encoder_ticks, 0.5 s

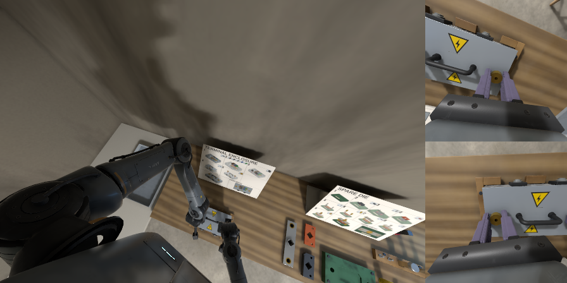R joints -20 15 -44 92 10 -67 13, 175 -81 54, 0 0 -100, -41 91 0, 25. L joints 52 5 -142 93 -35 -40 -161, 131 83 54, 0 0 -100, -40 91 0, 24. Torso joints 756. Base. Camera 210 35 1017, 35 24 -90, 57 -82 0
1825,2215,1544,3095,2161,1280,2192,25,2640,2110,431,3103,1650,1595,216,24,756,0,0,2048

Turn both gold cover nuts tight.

1834,2226,1534,3095,2134,1278,2167,40,2629,2125,452,3099,1645,1587,257,32,756,0,0,2048
